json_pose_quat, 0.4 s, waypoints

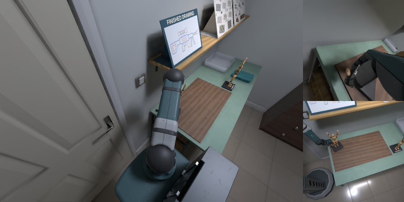R 339 -426 53, 3 4 -100, 46 -89 -2, 21, tips 15 22 124, 15 72 125, 6 43 74. Base. Head -46 49. Camera -6 117 944, 46 -47 -75, -72 -70 0
{"arm": {"position": [0.339, -0.426, 0.053], "rotation": [0.017, -0.971, -0.239, -0.020], "gripper": 0.021, "thumb": [0.015, 0.022, 0.124], "index": [0.015, 0.072, 0.125], "middle": [0.006, 0.043, 0.074]}, "base": [0.000, 0.000, 0.000], "head": [-0.799, 0.850]}

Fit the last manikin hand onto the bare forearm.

{"arm": {"position": [0.349, -0.438, 0.047], "rotation": [0.024, -0.979, -0.194, -0.054], "gripper": 0.020, "thumb": [0.016, 0.023, 0.124], "index": [0.015, 0.070, 0.125], "middle": [0.006, 0.043, 0.075]}, "head": [-0.797, 0.850]}
